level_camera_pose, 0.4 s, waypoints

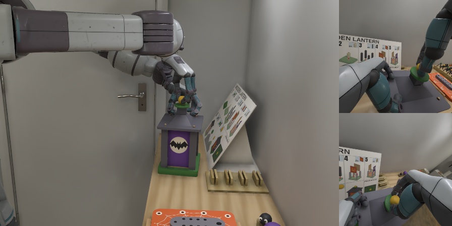R 58 307 1304, 0 100 0, 60 0 -80, 25, tips 21 34 153, 34 80 155, 8 80 154. L 68 397 1373, -8 72 -69, -99 0 12, 31, tips 25 -22 138, 24 -93 139, 9 -54 91. Base. Camera 1414, 1 27 96, 100 -2 0
R514577576500600500560500420025t500500500i500500500m500500500 L517599593492572431401500512031t500500500i500500500m500500500 B500500500

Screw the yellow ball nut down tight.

R514577576500600500574500432030t500496500i500503499m500503500 L517600593491572431401500513032t499500500i499499500m500500499
